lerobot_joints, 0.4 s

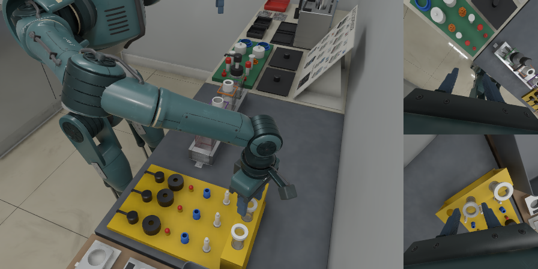R joints 95 34 -120 65 -73 68 -133, 575 -278 157, 0 0 -100, -35 -94 0, 49. L joints 108 109 -90 135 -82 107 -126, 238 419 316, 1 1 -100, 47 -89 0, 56. Torso joints 466. Base. Camera 629 -689 740, -28 68 -68, 92 39 0
{"right_j1.pos": 95.2, "right_j2.pos": 33.6, "right_j3.pos": -120.3, "right_j4.pos": 64.8, "right_j5.pos": -73.4, "right_j6.pos": 67.7, "right_j7.pos": -132.9, "right_grip.pos": 45, "left_j1.pos": 108.4, "left_j2.pos": 109.0, "left_j3.pos": -89.7, "left_j4.pos": 134.5, "left_j5.pos": -82.2, "left_j6.pos": 106.6, "left_j7.pos": -125.6, "left_grip.pos": 51, "t1.pos": 465.6, "forward.pos": 0.0, "left.pos": 0.0, "turn_left.pos": 0.0}

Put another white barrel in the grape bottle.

{"right_j1.pos": 95.1, "right_j2.pos": 33.6, "right_j3.pos": -120.2, "right_j4.pos": 64.8, "right_j5.pos": -73.4, "right_j6.pos": 67.7, "right_j7.pos": -132.8, "right_grip.pos": 25, "left_j1.pos": 108.4, "left_j2.pos": 109.0, "left_j3.pos": -89.7, "left_j4.pos": 134.5, "left_j5.pos": -82.2, "left_j6.pos": 106.5, "left_j7.pos": -125.6, "left_grip.pos": 51, "t1.pos": 465.8, "forward.pos": 0.0, "left.pos": 0.0, "turn_left.pos": 0.0}
